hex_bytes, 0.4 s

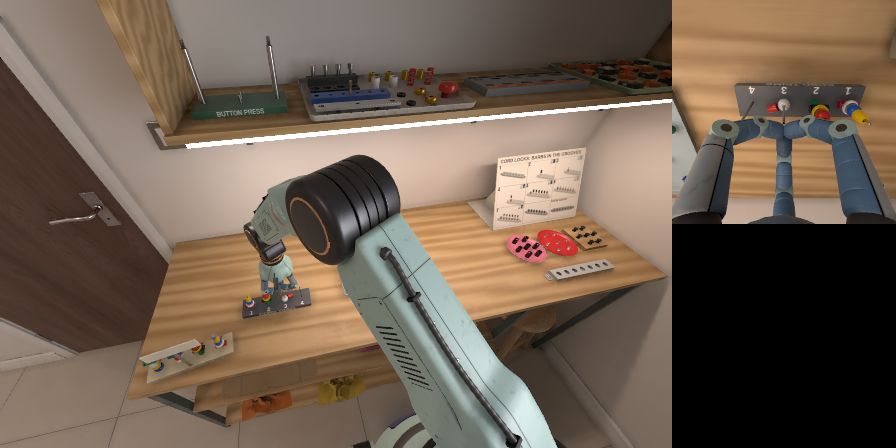R -168 677 399, 0 100 0, -95 0 30, 0, tips 0 -8 134, 7 4 134, -7 4 134. Base. Camera 774, 0 71 71, 100 0 0

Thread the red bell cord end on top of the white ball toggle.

7847AA8107E180B3C6D6A8007A580085D8387FF7AE82E7FE800800800
